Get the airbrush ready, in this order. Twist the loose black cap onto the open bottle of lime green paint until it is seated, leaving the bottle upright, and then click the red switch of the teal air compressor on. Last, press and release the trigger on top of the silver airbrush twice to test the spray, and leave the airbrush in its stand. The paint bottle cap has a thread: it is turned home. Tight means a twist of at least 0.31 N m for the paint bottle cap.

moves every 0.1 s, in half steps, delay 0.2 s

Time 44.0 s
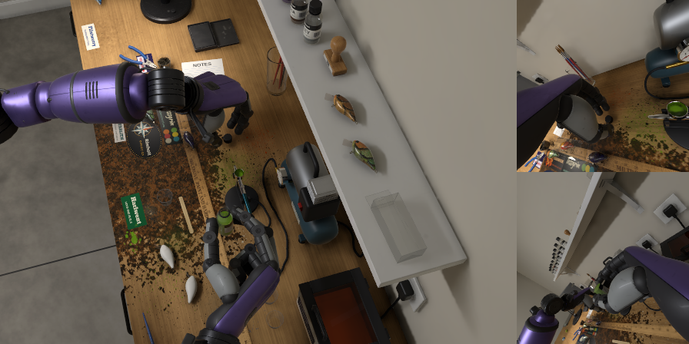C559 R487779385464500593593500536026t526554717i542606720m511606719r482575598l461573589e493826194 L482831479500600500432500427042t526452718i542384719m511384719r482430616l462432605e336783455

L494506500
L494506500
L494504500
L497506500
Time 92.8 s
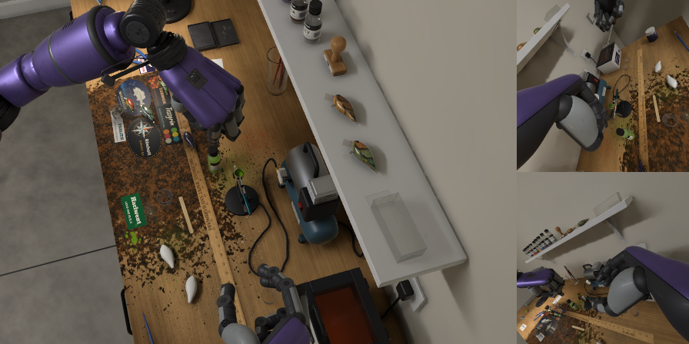C559 R500768345467542585593499536050t526543718i542620720m511621720r483571616l463568605e518776159 L478793446516598512424504565000t537423641i530416718m510424630r483429616l461432604e335772457

L524508449513518468500
L522508452511518467500
L518510457510516468500
L515510460510516468500e473478497
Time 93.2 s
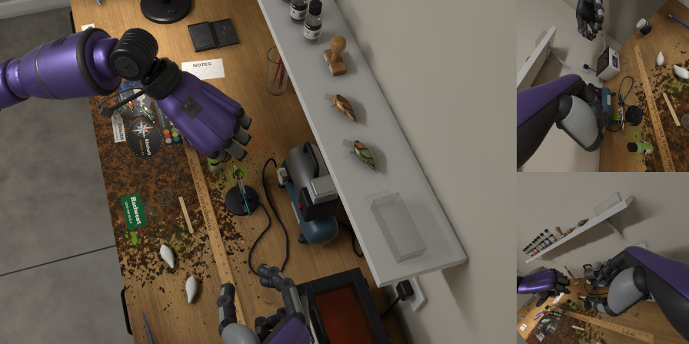C559 R500768345467542585593499536050t526543718i542620720m511621720r483571616l463568605e519776159 L488794434541589522436511576000t537423641i530416718m510424630r483429616l461432604e325768457

L516510458507518469500e480468498
L519506458507518469500e494486500
L510580444501518482500e521620498
L519540452503518470500e533708490
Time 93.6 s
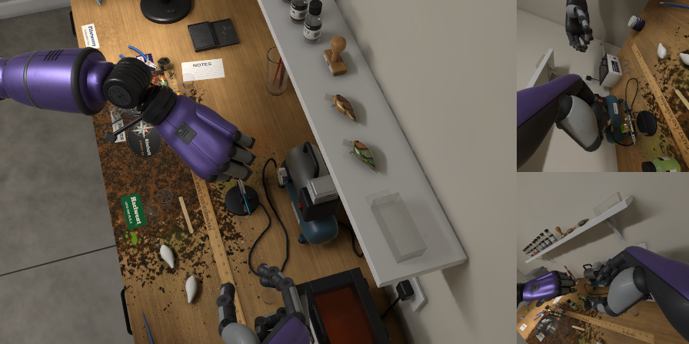C559 R500768345467542585593499536050t526543718i542620720m511621720r483571616l463568605e519776159 L494796426559578523447515583000t537423641i530416718m510424630r483429616l461432604e316752456

L531502460505520456500e532726483
L532492459507520447500e526724472
L532500456506518449500e532698464
L532512456504516460500e546662461
